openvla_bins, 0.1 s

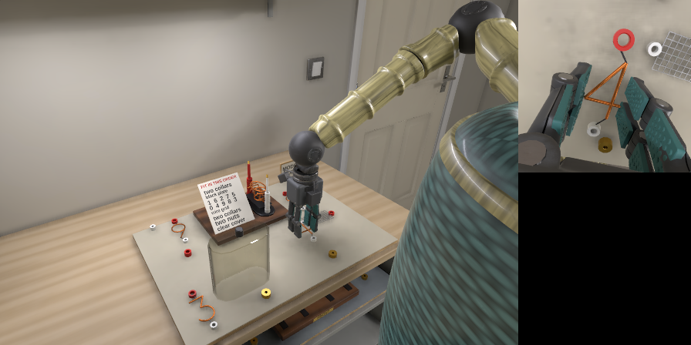R 120 144 941, 2 88 48, 88 -25 41, 40. Base. Camera 648, -2 -87 -49

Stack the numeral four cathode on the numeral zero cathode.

122 110 124 128 126 128 73 128 128 128
